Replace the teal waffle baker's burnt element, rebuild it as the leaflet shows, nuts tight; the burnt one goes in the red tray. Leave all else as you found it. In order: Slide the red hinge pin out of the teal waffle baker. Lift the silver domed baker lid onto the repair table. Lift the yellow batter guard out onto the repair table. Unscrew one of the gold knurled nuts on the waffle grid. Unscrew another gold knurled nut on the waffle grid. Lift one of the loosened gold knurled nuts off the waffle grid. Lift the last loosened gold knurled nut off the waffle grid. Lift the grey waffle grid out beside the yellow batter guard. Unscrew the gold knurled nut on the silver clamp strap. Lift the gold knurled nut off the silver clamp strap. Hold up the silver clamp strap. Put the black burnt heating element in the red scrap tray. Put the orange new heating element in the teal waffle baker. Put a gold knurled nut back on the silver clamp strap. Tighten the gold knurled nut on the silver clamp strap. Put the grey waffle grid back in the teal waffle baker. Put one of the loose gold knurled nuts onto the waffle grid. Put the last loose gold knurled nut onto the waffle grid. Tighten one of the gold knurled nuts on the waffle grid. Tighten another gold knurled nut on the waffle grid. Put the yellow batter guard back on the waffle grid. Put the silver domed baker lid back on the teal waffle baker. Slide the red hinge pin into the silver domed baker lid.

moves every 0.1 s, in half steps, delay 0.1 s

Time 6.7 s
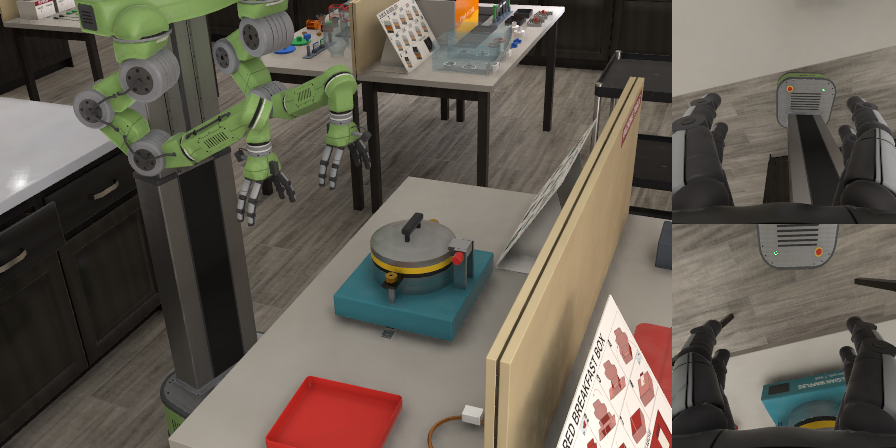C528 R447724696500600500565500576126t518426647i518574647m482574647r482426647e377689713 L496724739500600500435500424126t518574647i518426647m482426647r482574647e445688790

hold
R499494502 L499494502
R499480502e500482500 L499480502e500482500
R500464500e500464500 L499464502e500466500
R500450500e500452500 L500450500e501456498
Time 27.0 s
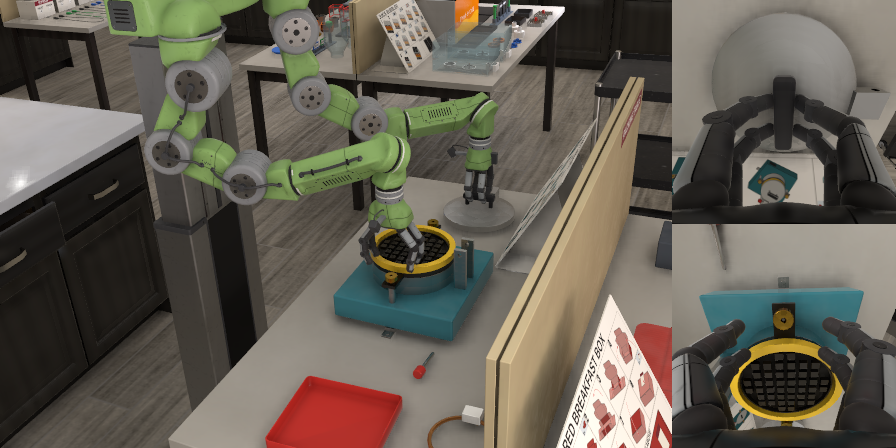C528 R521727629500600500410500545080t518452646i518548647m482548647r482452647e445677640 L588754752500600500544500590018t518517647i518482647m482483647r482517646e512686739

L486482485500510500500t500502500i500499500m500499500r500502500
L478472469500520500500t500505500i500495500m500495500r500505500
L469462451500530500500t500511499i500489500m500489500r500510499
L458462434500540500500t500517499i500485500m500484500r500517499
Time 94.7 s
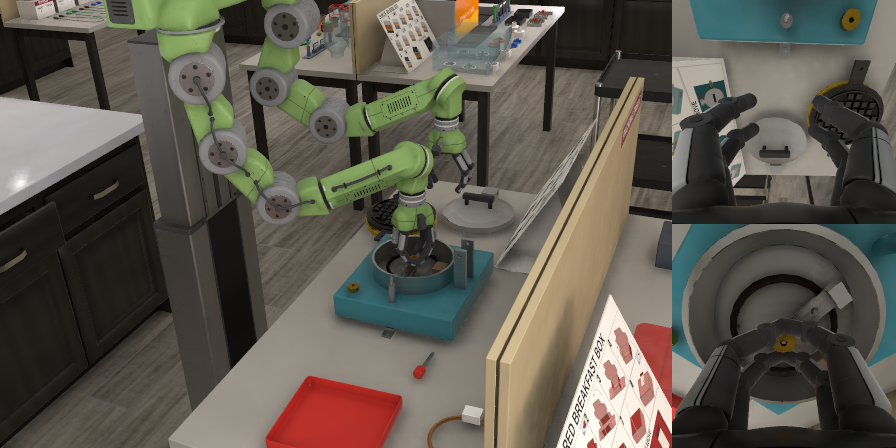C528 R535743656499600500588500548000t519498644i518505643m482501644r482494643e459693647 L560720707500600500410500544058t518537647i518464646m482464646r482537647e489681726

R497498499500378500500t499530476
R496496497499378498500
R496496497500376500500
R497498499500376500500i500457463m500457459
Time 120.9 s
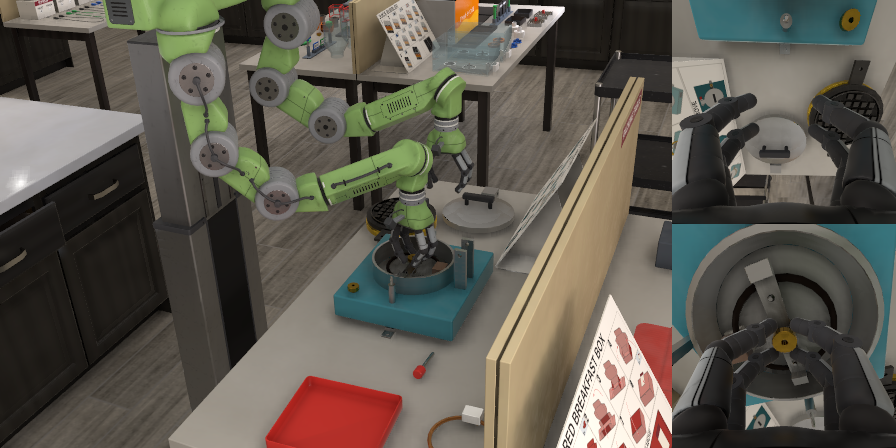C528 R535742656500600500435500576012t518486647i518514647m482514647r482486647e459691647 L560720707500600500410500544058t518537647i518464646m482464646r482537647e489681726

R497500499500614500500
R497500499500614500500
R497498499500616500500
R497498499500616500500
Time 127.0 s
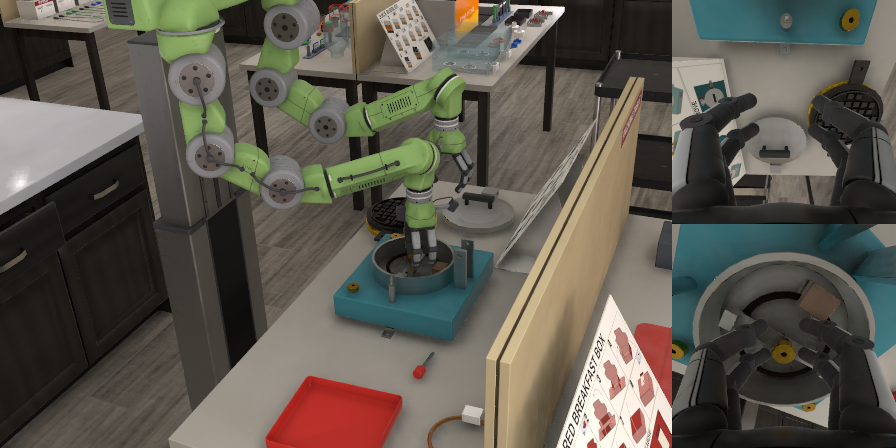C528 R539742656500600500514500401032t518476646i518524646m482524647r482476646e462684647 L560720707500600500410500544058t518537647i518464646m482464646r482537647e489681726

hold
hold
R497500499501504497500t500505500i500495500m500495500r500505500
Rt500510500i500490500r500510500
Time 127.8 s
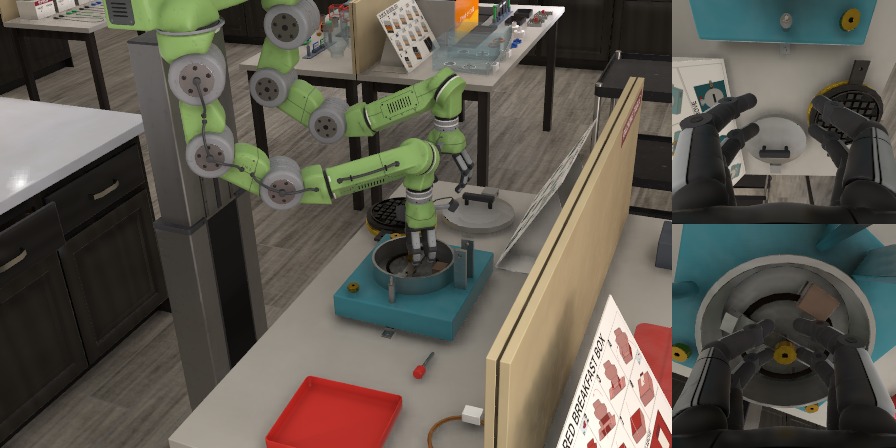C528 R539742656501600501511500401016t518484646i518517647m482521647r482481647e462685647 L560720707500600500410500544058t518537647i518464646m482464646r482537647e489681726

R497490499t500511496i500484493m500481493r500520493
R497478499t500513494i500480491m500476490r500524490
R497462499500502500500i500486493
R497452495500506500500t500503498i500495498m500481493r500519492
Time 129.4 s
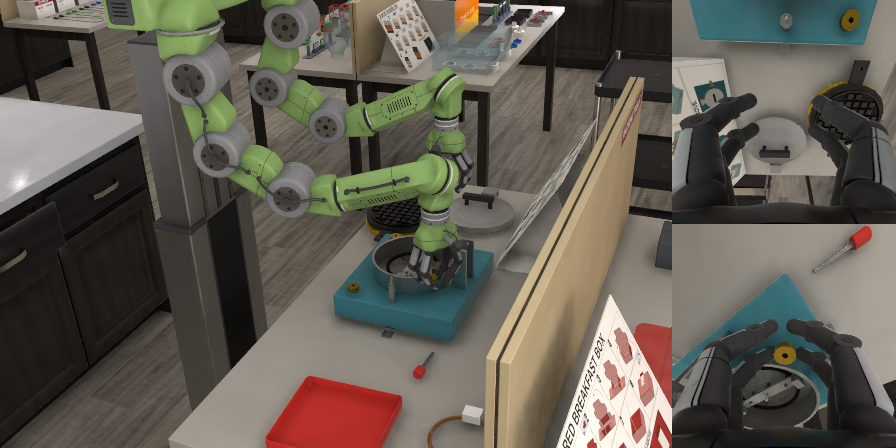C528 R544738618500600500410500456010t518486645i518512645m482520647r482482647e469683635 L560720707500600500410500544058t518537647i518464646m482464646r482537647e489681726

R503552465499532498500t500513495i500483492m500476490r500524490
R501532479499520498500
R498514492t500506497i500491496r500523490
R497504499t500499500i500500501m500486495r500514495
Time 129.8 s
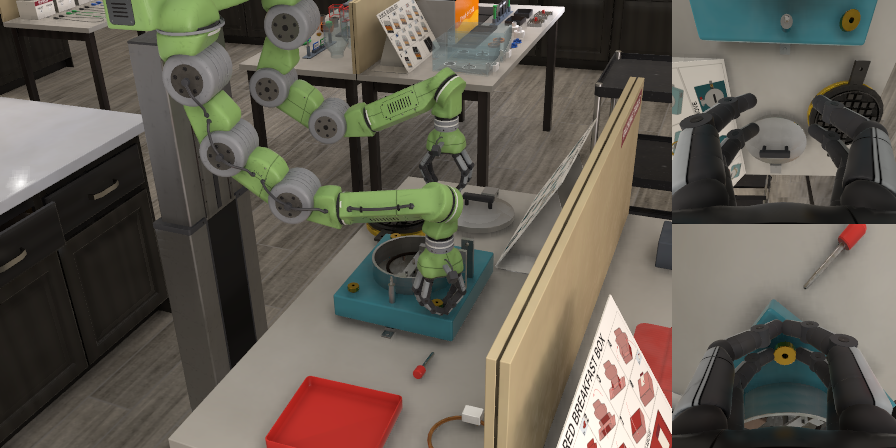C528 R545748611500600500403500477000t518493643i518504641m482519646r482483646e470685631 L560720707500600500410500544058t518537647i518464646m482464646r482537647e489681726

R496500502499500498500t500492503i500510504m500496499r500505499
hold
Rt500497501i500504501m500491497r500509497
Rt500507497i500491496m500482494r500518493
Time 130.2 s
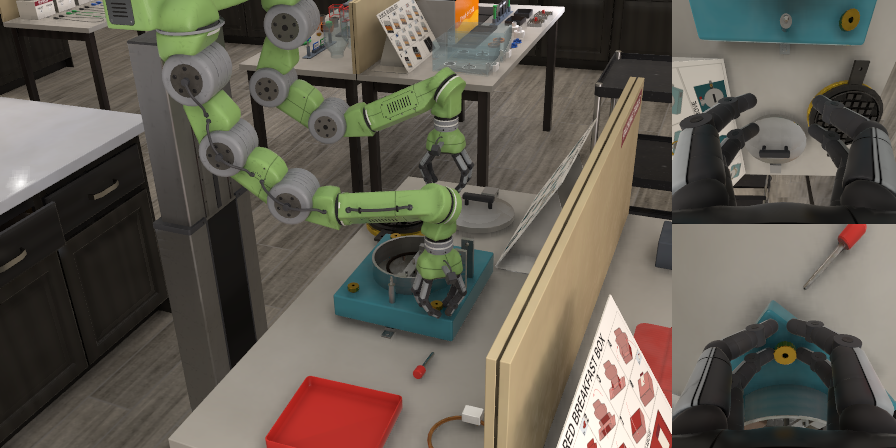C528 R545749611500600499403500477010t518486646i518512645m482520647r482482647e470685631 L560720707500600500410500544058t518537647i518464646m482464646r482537647e489681726

Rt500512494i500483492m500476490r500524489
Rt500511495 Lt500501500i500498500m500498500r500501500
Rt500506497i500491496 Lt500508502i500491502m500491502r500509502
Rt500505498i500493497r500523490 Lt500521503i500478503m500478503r500522503
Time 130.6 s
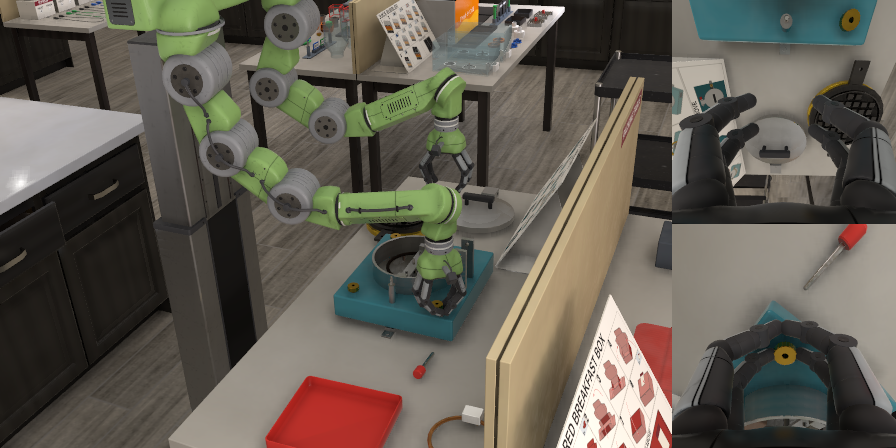C528 R545749611500600499403500477000t518493643i518504641m482519646r482483646e470685632 L560720707500600500410500544059t518538647i518463646m482463646r482537647e489681726

Lt500528501i500469501m500469501r500531501
Ri500493496 Lt500525498i500472498m500472498r500528498
Rt500504497 Lt500518497m500482497
Lt500510498i500492498m500492498
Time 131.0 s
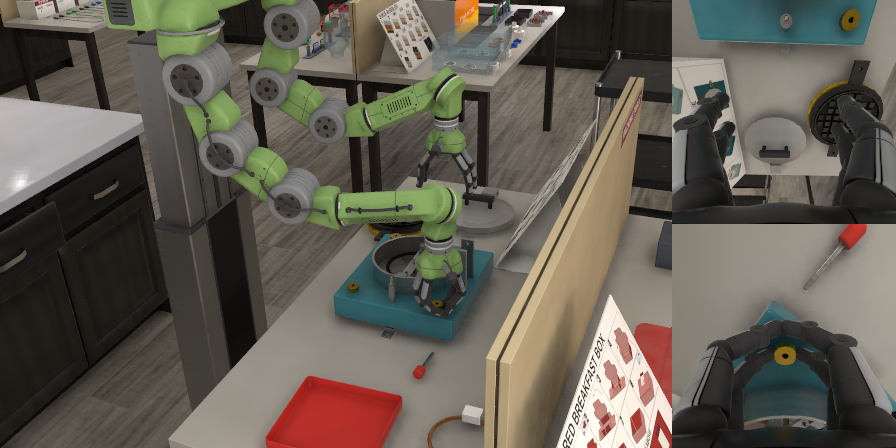C528 R545749611500600499403500477000t518492643i518504641m482519646r482483646e470685632 L560720707500600500410500544121t518568648i518431648m482431648r482569648e489681726

Ri500494496 Lr500503499
Rt500504498i500495497 Lt500501500
Rt500503498r500522490 L496498497t500493500i500504500m500503500r500497500
R498496501t500496500i500504501m500486494r500513494 L493500490t500487500i500510500m500509500r500492500
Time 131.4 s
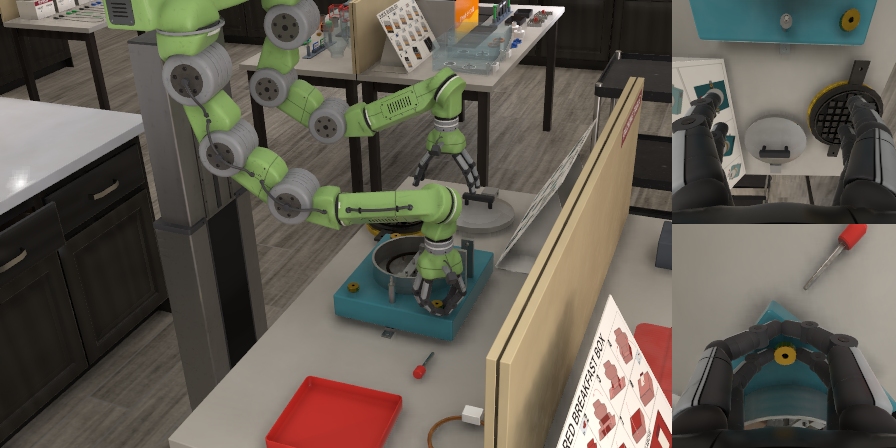C528 R545749611500600499403500477000t518492642i518504641m482519646r482483646e470685632 L560720707500600500410500544126t518575647i518426647m482426647r482574647e489681726

Rt500484503i500519505m500501499r500498499 L486504476i500512500m500512500r500489500
R497496499t500477504i500528506m500510500r500488500 L475510454t500491500i500511500m500511500r500490500e489504492
R497496499500502500500t500481504m500512501r500487501 L465514435t500494500i500511500m500511500r500490500
R493488499500508500500m500511501r500488501 L457516423t500495500i500511500m500511500r500490500
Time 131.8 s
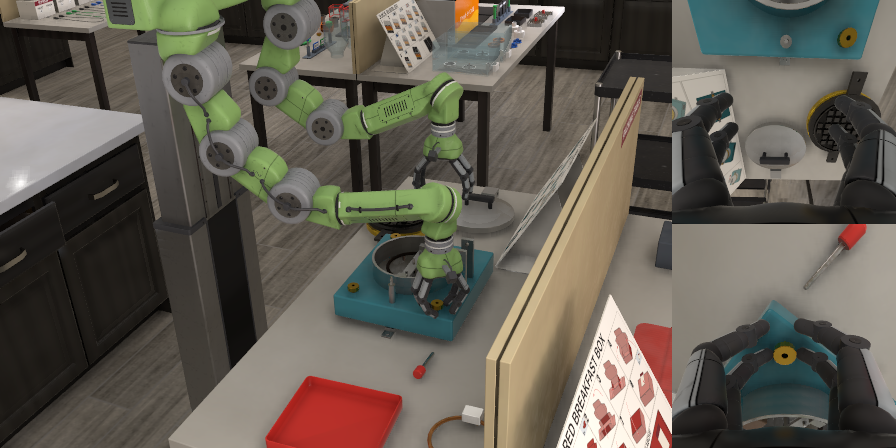C528 R545748611500600499403500477033t518474645i518523646m482524646r482477646e470685632 L557722700500600501410500544105t518560647i518440647m482439647r482561647e488681726

R486478498500520500500i500505500m500505500r500495500 L453518414t500495500i500511500m500511500r500490500
R475464495500540500500t501500500i500501500m500501500r500499500 L453520410t500494500i500511500m500511500r500490500
R462456492500562500500t500501500m500499500r500501500 L453520410t500493499i500511495m500511495r500490498
R451452491500586500500i500499500 L453520410t500492500i500511491m500511492r500490495
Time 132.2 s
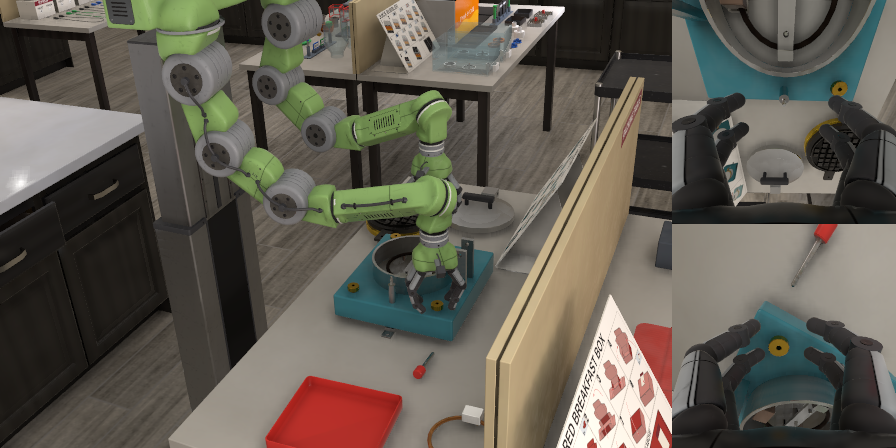C528 R542743611501600499400501498047t519468647i518532647m482531646r482469646e468686632 L548726682500600501410499544084t518553647i518453647m482453647r482549647e485685722

R444452490501600502500 L454518411t500492499i500512485m500512485r500488489
R438454488501606502500t500501500i500499500 L455518413t500492496i500511488m500512488r500487485
R438456488501606502500i500499500 L458520420t500492493i500511493m500511492r500489489
R439460490501608502500 L467528438t500491490i500511498m500510497r500490494
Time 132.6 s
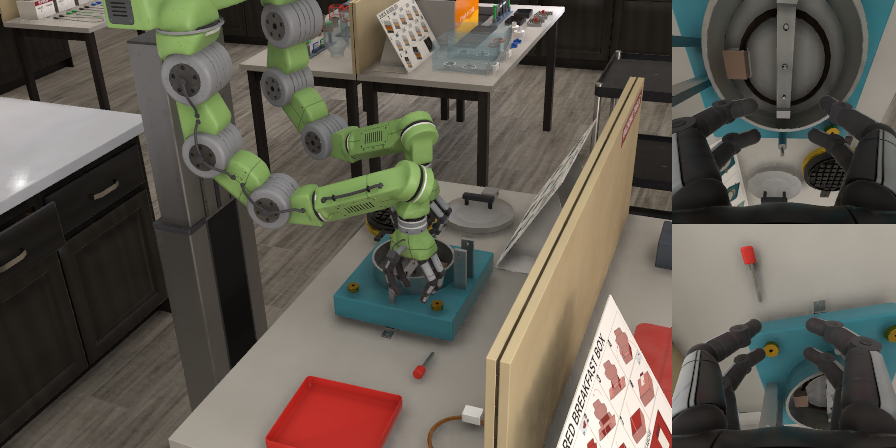C528 R530733608501600499423501564045t518470647i518531647m482530647r482470647e459688632 L538731663500600501410500544058t518543644i518469632m482469632r482533634e486688717

R441464489501608502500 L478536460t500488488i500506499m500506499r500491498
R441466489502608504500e466488503 L488534481t500489490i500505499m500505499r500494499
R441466489502604504500e462472505 L496526496t500492495m500503500r500496500
R446470491501596502500e463466507 L498514501t500495498r500498500
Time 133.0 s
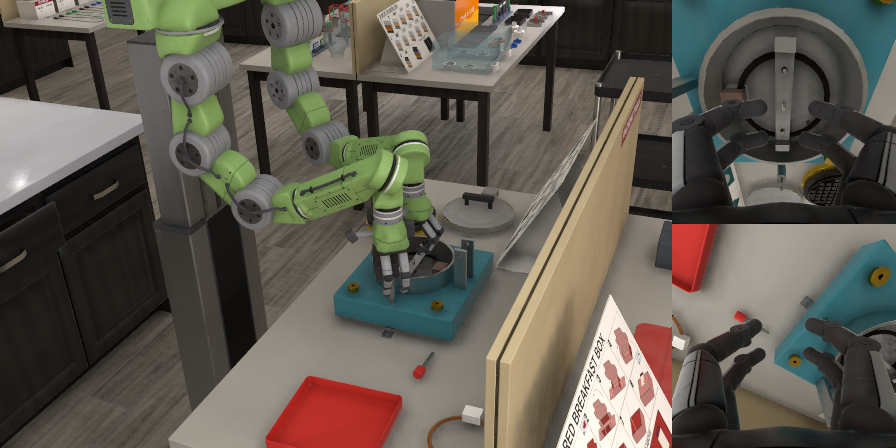C528 R518725605500600500490500600044t518470647i518530647m482530647r482470647e451688633 L534738655500600501410499544036t518529631i518477631m482477631r482524631e486690713

R454476494501582502500e468470507 Lt500495500
R467482496501558502500e480476505 Lt500495500
R479488497499534503500e488484504 L501498502
R490494498499516503500e496490502
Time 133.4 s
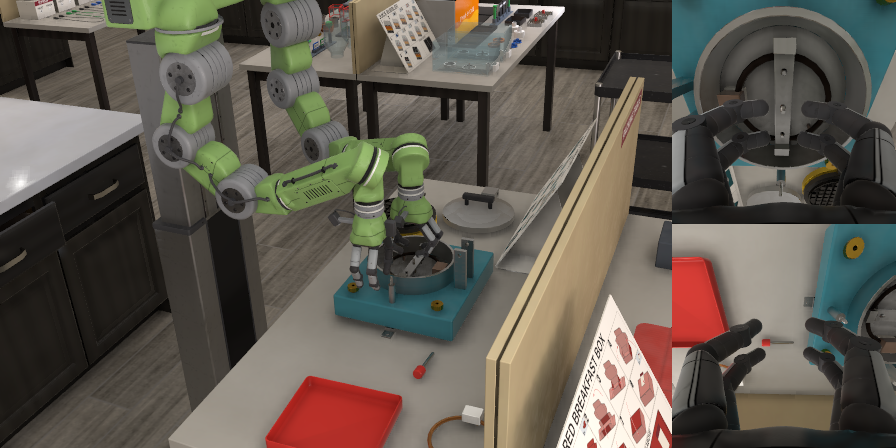C528 R509721604500600500541500591044t518470647i518530647m482530647r482470647e444683635 L534739655500600500410500544029t518523631i518478630m482478631r482522631e486691713

hold
hold
hold
hold
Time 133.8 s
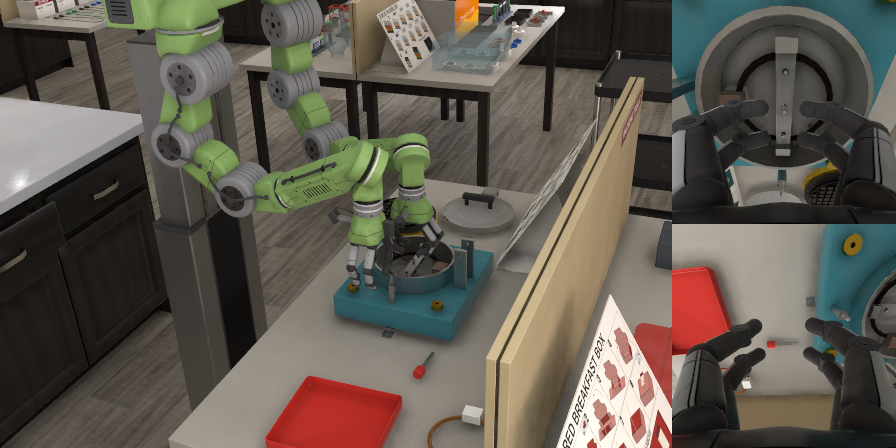C528 R509720604499600500545500589044t518470647i518530647m482530647r482470647e443681635 L535739655500600500410500544028t518522631i518478630m482478631r482522631e486691713

hold
R497500504
R498500505
hold
hold
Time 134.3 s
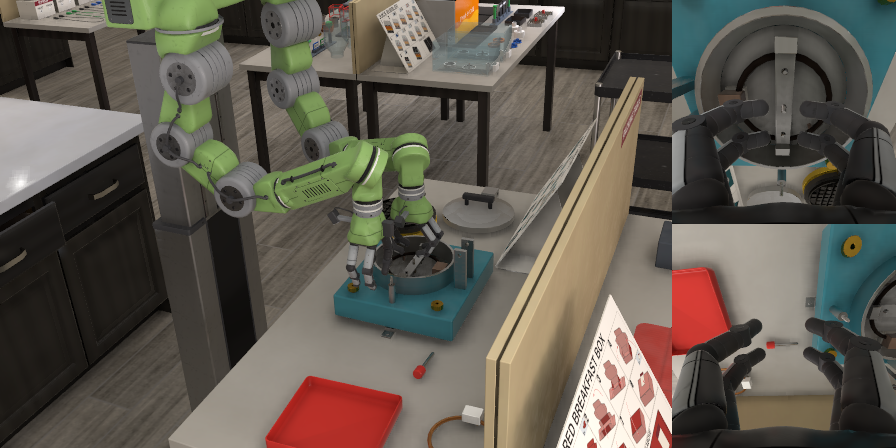C528 R509720604499600500545500589044t518470647i518530647m482530647r482470647e443681635 L534739655500600500410500544028t518522631i518478630m482478631r482522631e486691713

L499500503
L499510503
R498498501 L499522503
L499534503
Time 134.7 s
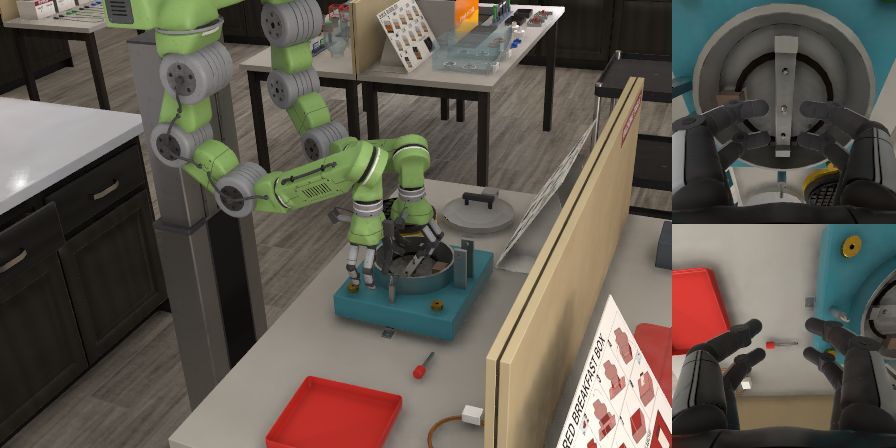C528 R509720604499600500545500589044t518470647i518530647m482530647r482470647e443681635 L535740656500600500410500544028t518522631i518478630m482478631r482522631e486691713

L501538502
L499534503
L499526503
L499514503
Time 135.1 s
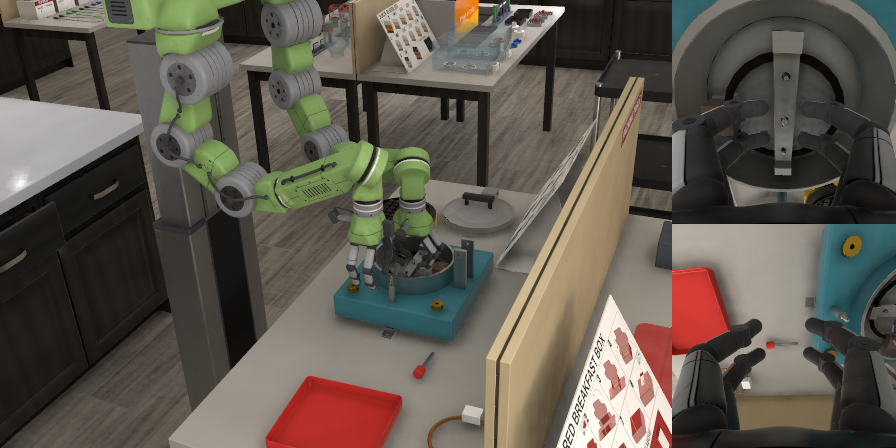C528 R509720604499600500545500589044t518470647i518530647m482530647r482470647e443681635 L535747656500600501410499544028t518522631i518478630m482478631r482522631e485693714

hold
hold
Rt500497500i500503500m500503500r500497500 Lt500498500i500502501m500503500r500497500
Rt500492500i500508500m500509500r500492500 L498498501500498500500t500496500i500505501m500505500r500495500
Rt500486500i500514500m500514500r500486500 Li500505500m500505500r500495500
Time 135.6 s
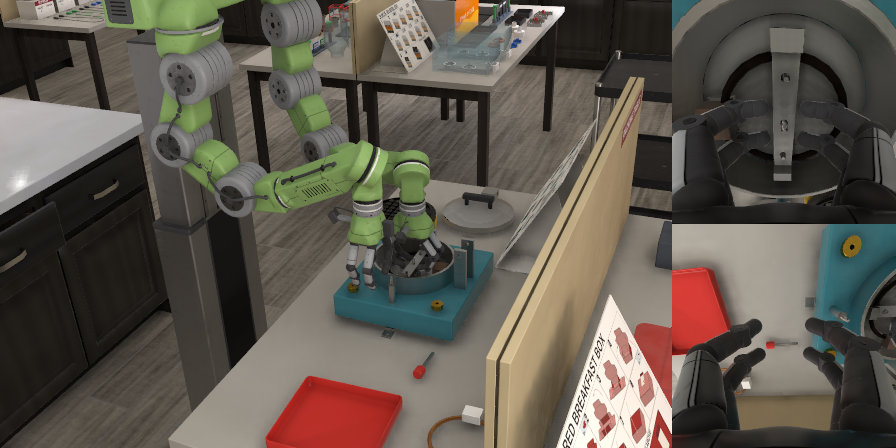C528 R509720604499600500545500589045t518469647i518531647m482530647r482470647e443681635 L535749656500600500410500544027t518522631i518478630m482479631r482522631e485693714

Rt500483500i500517500m500517500r500483500 L498498501500502500500t500496500i500506500m500505500r500495500
Rt500482500i500519500m500518500r500481500 Lt500497500i500506500m500505500r500495500
Rt500482500i500519500m500519500r500481500 Lt500501499i500502499m500502499r500498499
Rt500482500i500519500m500519500r500481500 Lt500500498i500504497m500504497r500495497
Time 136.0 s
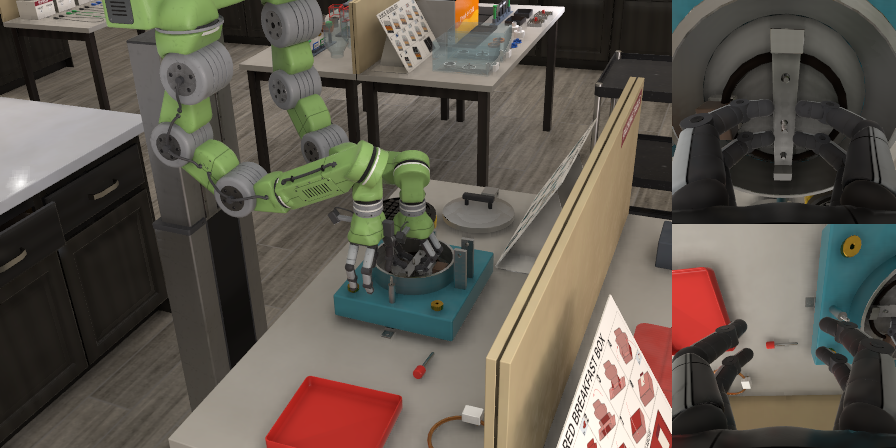C528 R509720604499600500545500589081t518451647i518548647m482548647r482452647e443681635 L535749656500600500410500544018t518518631i518483632m482483631r482517631e485693714

Rt500483500i500518500m500519500r500482500 Lt500497497i500507495m500507495r500492495
Rt500486499i500514499m500514499r500486499 L498490501i500508495m500508495r500491495
R500498504 L498476501t500498499i500505498m500505498r500494497
R504500513t500497500i500503500 L498460501t500499500r500495498
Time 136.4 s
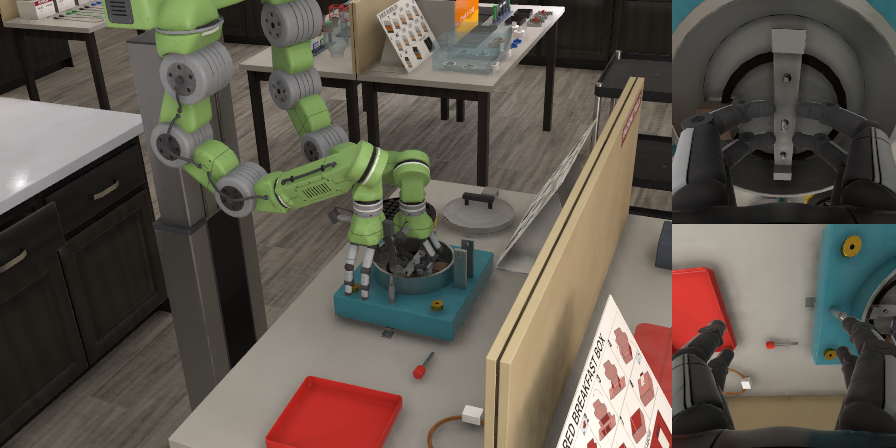C528 R509720604499600500545500589122t518431647i518569647m482569647r482431647e443681635 L535749656500600501410500544017t518518629i518485630m482484630r482517630e485693714

R511504526m500501500e501496506 L499448503m500505498r500494497
R523510551r500499500e503492510 L502438508t500498499i500506497m500506497r500493497
R532514573e509498513 L506434517t500497499m500507497
R542516589 L517446539i500507496r500492496
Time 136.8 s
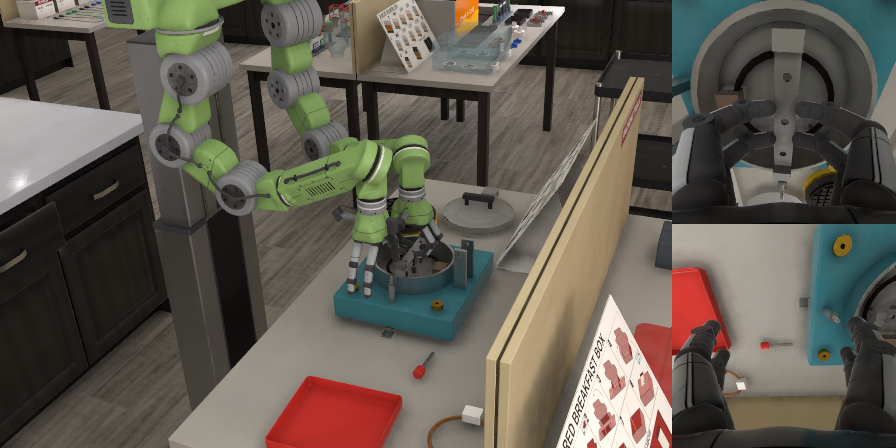C528 R512722610499600500545500589126t518426647i518574647m482574646r482426646e443681637 L535738656500600500410500545017t518517630i518485630m482484630r482517630e486691714

R547518595 L529462564e500480522
R549518599 L540474585e497482530
R548518601 L546476598500500500500
R547522599 L548476601
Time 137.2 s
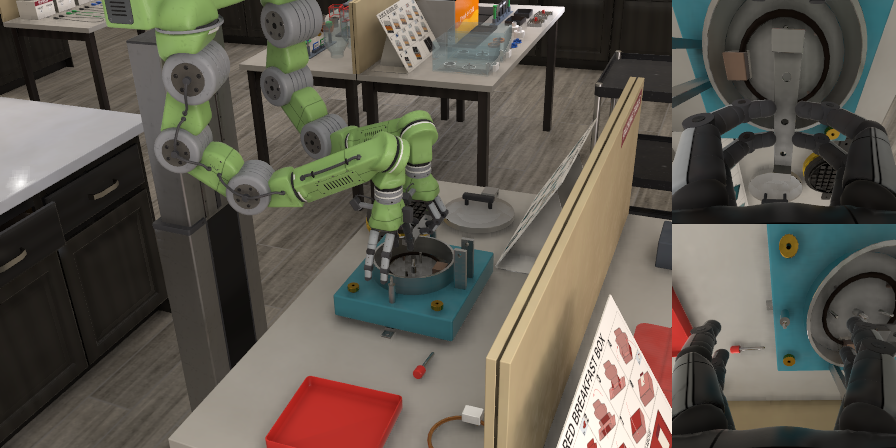C528 R520725626498600500545501589126t518426647i518574647m482574646r482426646e448683640 L539730665500600500410500545016t518517630i518485630m482484630r482517630e485687718

R545528596 L546476602
R540536585 L546476602
R533542571 L547478599
R522536549 L545478594
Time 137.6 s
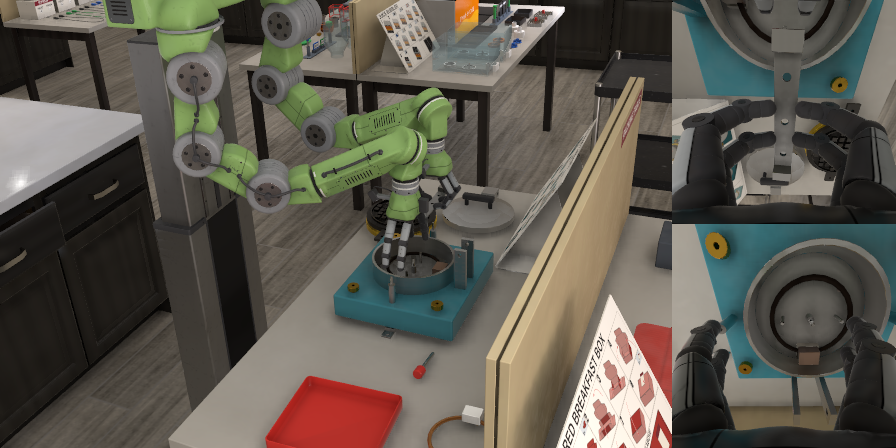C528 R531732648498600499545502589126t518426647i518574647m482574646r482426646e457685645 L551725689500600499410500545016t518517630i518485630m482484630r482517630e485685724

R512524530 L540480585
R504512512 L529484564
R499502503 L515488539
L504494518
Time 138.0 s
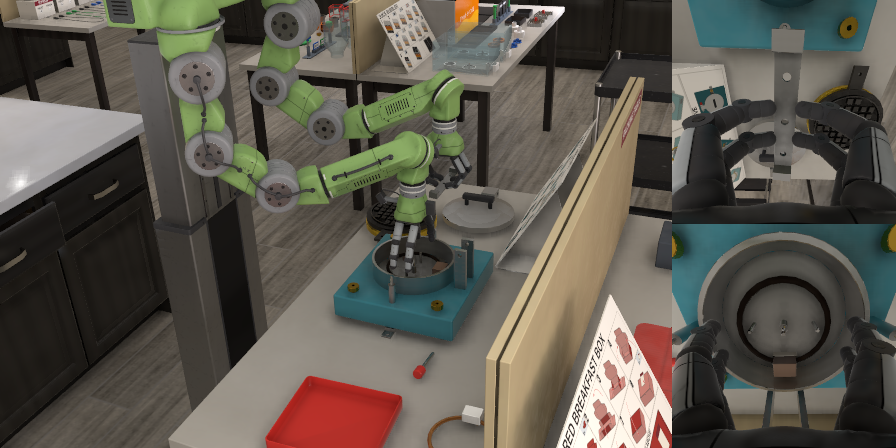C528 R534738656498600500545501589126t518426647i518574647m482574646r482426646e459686647 L559721705500600499410500545016t518517630i518485630m482484630r482517630e488682727

L500496504
hold
hold
hold
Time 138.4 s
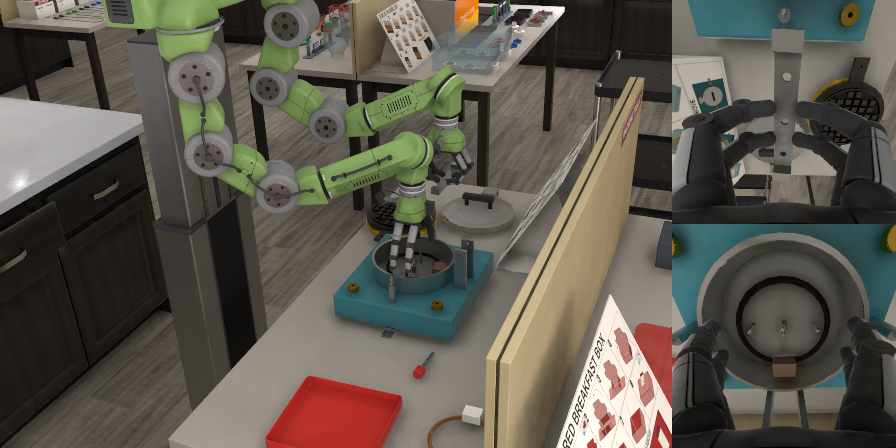C528 R534738656499600500545501589126t518426647i518574647m482574646r482426646e459687647 L560720709500600500410500545016t518517630i518485630m482484630r482517630e489681727

hold
R496498497
hold
R498500496
hold
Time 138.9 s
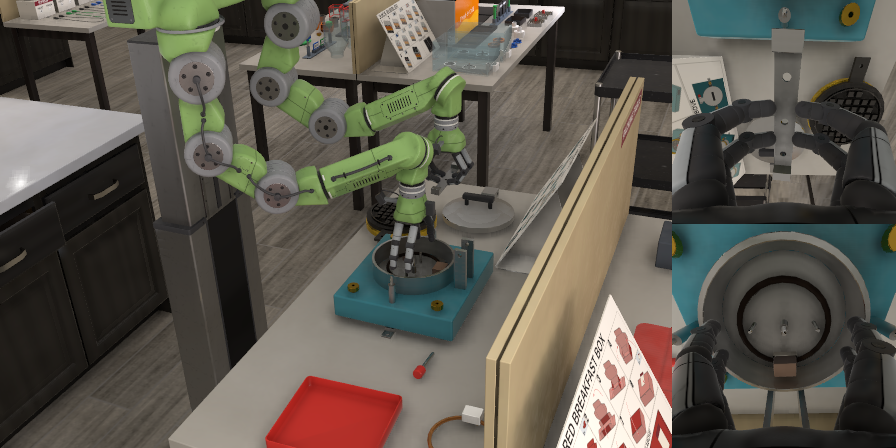C528 R534738656499600500545500589126t518426647i518574647m482574646r482426646e459687647 L560720709500600500410500545016t518517630i518485630m482484630r482517630e489681727

R497498499
hold
R497504499
R498516501501498497500
R498530501
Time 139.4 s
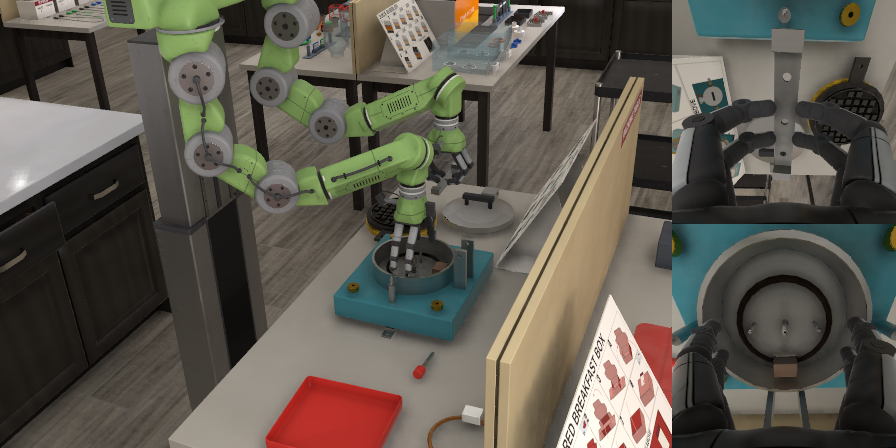C528 R535739656499600500545500589126t518426647i518574647m482574646r482426646e459687647 L560720709500600500410500545016t518517630i518485630m482484630r482517630e489681727

R497540499
R497538499
R497532499
R498520501
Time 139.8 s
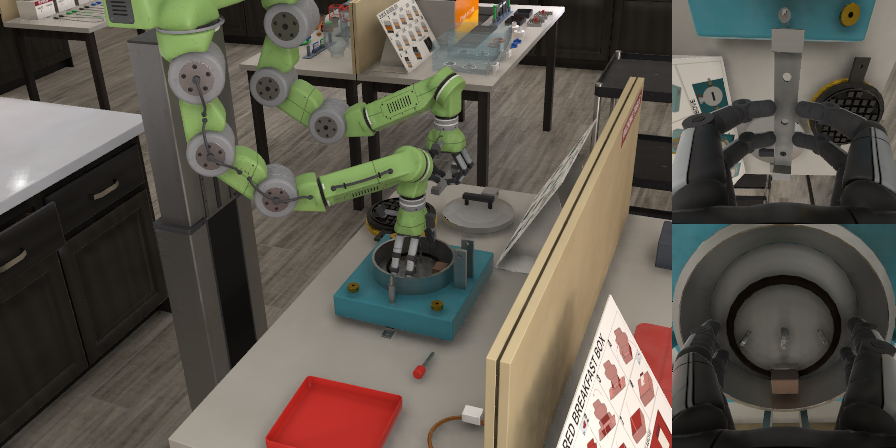C528 R535746656499600500544500590126t518426647i518574647m482574646r482426646e458689647 L560720709500600500410500545016t518517630i518485630m482484630r482517630e489681727

hold
hold
hold
R497500499t500506500i500494500m500495500r500506500
R497502499t500510500i500490500
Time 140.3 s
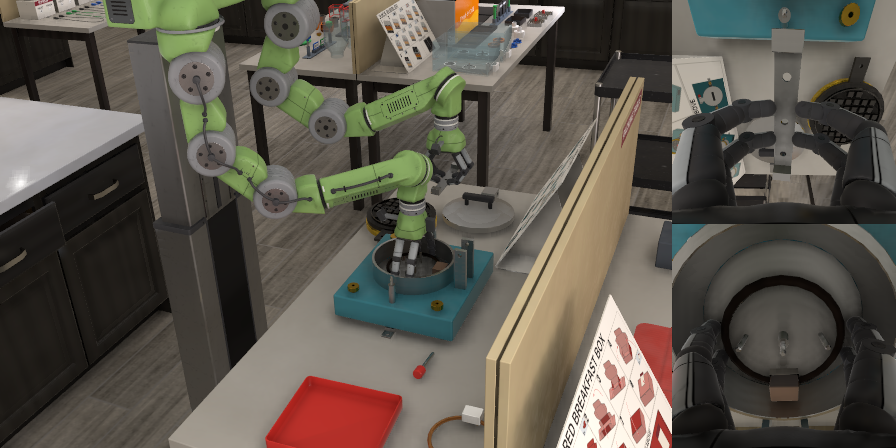C528 R535748656500600500544500590126t518426647i518574647m482574646r482426646e458690647 L560720709500600500410500545016t518517630i518485630m482484630r482517630e489681727

Rt500504500i500496500m500495500r500505500
R497498499t500502501i500495502m500494502r500506502
R497486499t500512504i500480505m500479505r500521505
R497472499t500523505i500464505m500464505r500536505
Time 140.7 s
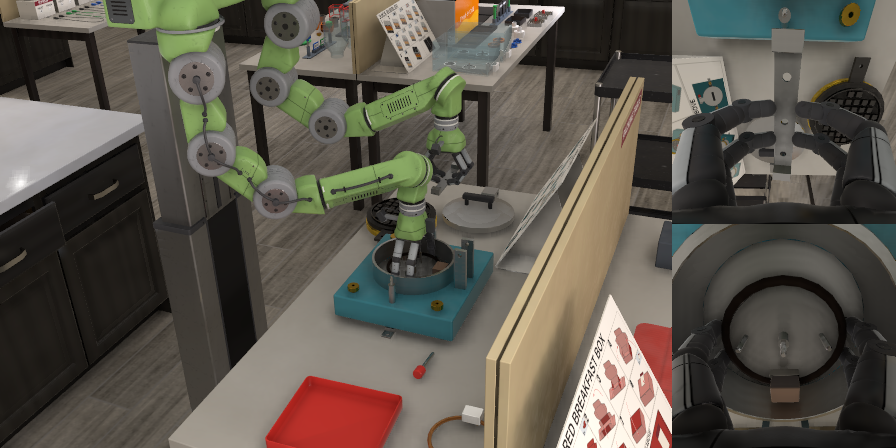C528 R535749656500600500544500590123t518430647i518570647m482570647r482430646e458690647 L560720709500600500410500545016t518517630i518485630m482484630r482517630e489681727

R497452499t500527504i500460504m500460504r500541504
R496436497
R495426489499498498500
R488430477500494500500
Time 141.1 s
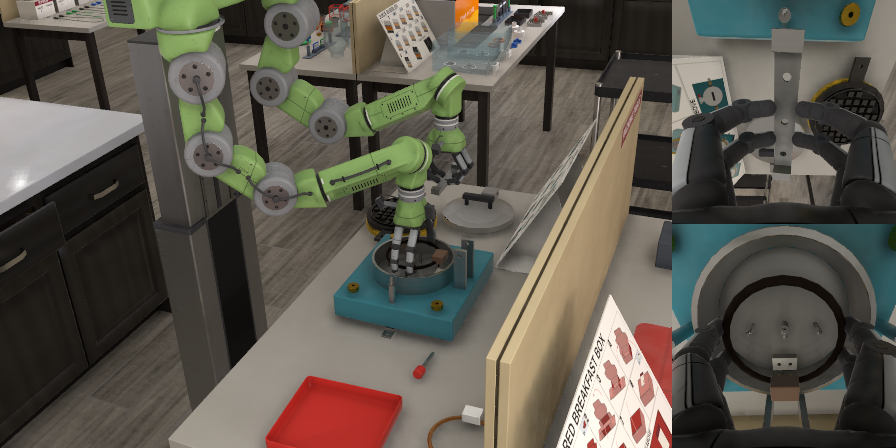C528 R534738655500600501544499590120t519432648i518568647m482568647r482432647e458688647 L560720709500600500410500545016t518517630i518485630m482484630r482517630e489681727

R478446455500490500500i500460503
R468464431498484501500
R461478412498480501500
R456484403499480503500
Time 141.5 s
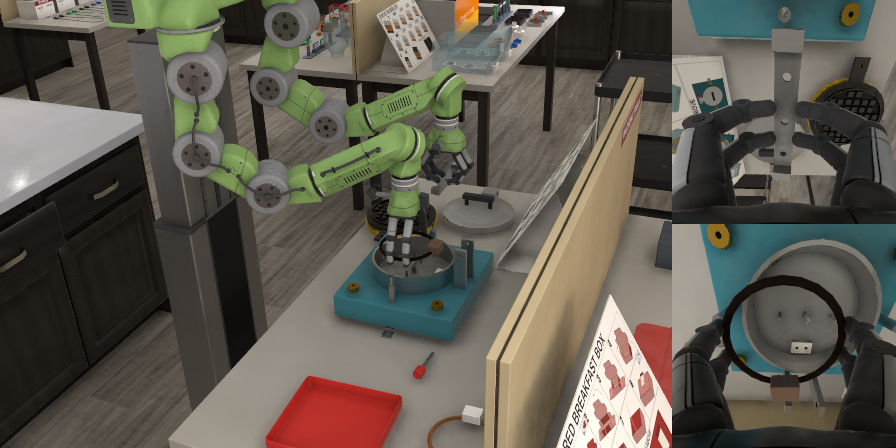C528 R530728644501600500536499593120t519432648i518568647m482568647r482432647e455685644 L560720709500600500410500545016t518517630i518485630m482484630r482517630e489681727

R455492400499480503500
R455496400498478501500e470486479
R455498400498478501500
R455500400498478501500
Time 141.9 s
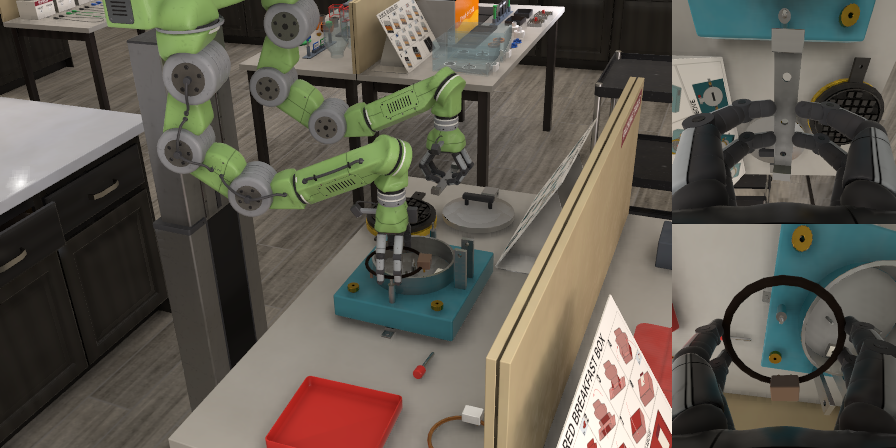C528 R521727624500600501521499598120t519432648i518568647m482568647r482432647e448683639 L560720709500600500410500545016t518517630i518485630m482484630r482517630e489681727

R455506400498478501500
R456516402498478501500 L498498501
R456526403498478501500
R457534405498480501500
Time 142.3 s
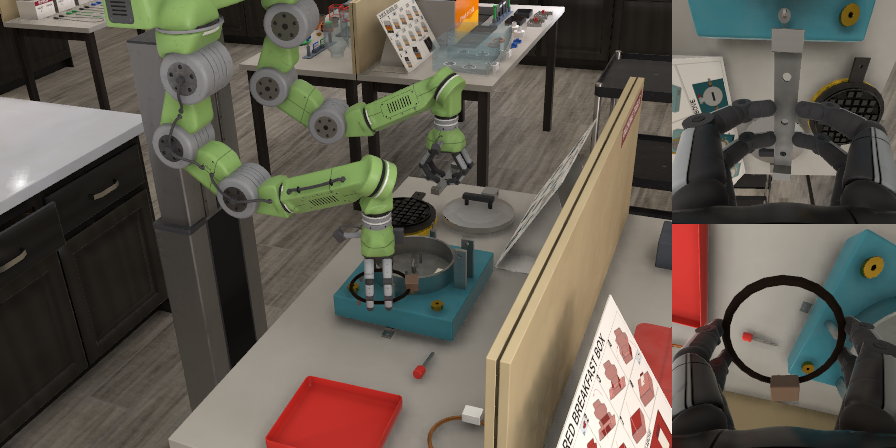C528 R513728606500600501507499600120t519432648i518568647m482568647r482432647e444682635 L560720709500600500410500545016t518517630i518485630m482484630r482517630e489681727

R457538405497480499500
R458542407497480499500
R457544410497480499500
R459542409497480499500
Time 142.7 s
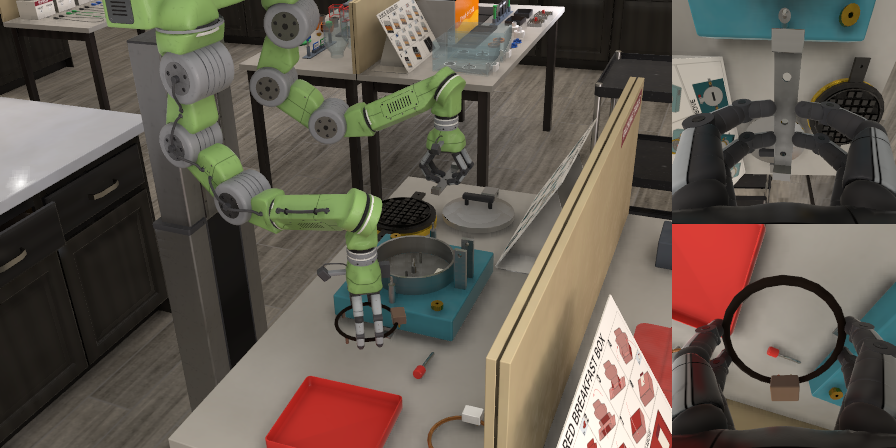C528 R504738583500600501490499600120t519432648i518568647m482568647r482432647e443684631 L560720709500600500410500545016t518517630i518485630m482484630r482517630e489681727

R459542409498480501500
R459542409498480501500
R460544410497480499500
R460542410497480499500
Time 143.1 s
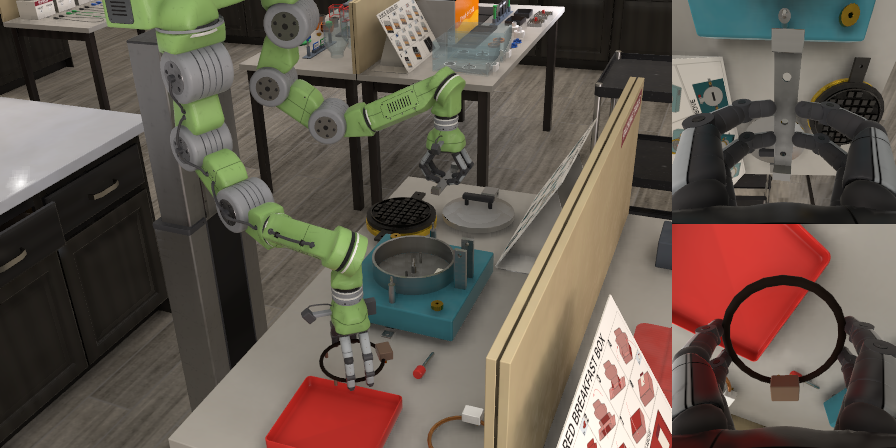C528 R496747564499600501476499597120t519432648i518568647m482568647r482432647e445684623 L560720709500600500410500545016t518517630i518485630m482484630r482517630e489681727

R461538417497482499500
R465534426497484499500
R473524446497488499500
R483512466497492499500
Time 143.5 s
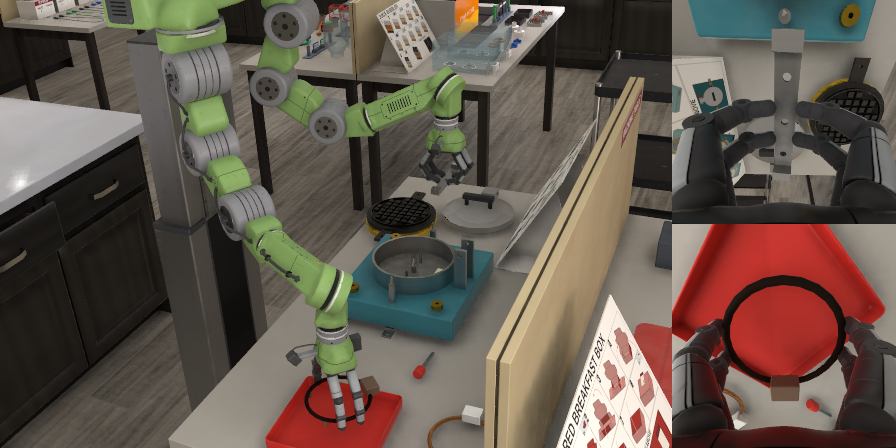C528 R489754549500600501465499594120t519432648i518568647m482568647r482432647e447684613 L560720709500600500410500545016t518517630i518485630m482484630r482517630e489681727

R493504486
R496500497
hold
hold
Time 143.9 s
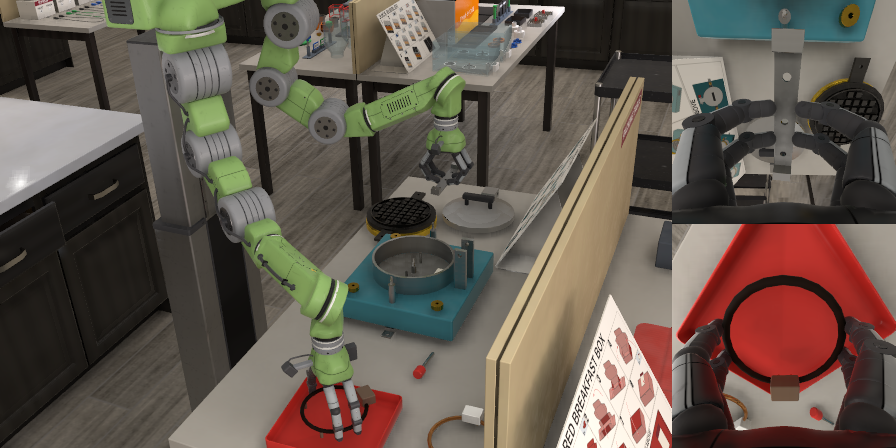C528 R487757545500600501462499592120t519432648i518568647m482568647r482432647e447683609 L560720709500600500410500545016t518517630i518485630m482484630r482517630e489681727

Rt499524503i501460503m501460503r501539503
Ri501460503m501460503r501539503
R501498502i501460503m501460503r501539503
Ri501460503m501461503r501539503
Ri501460503m501461503r501539503
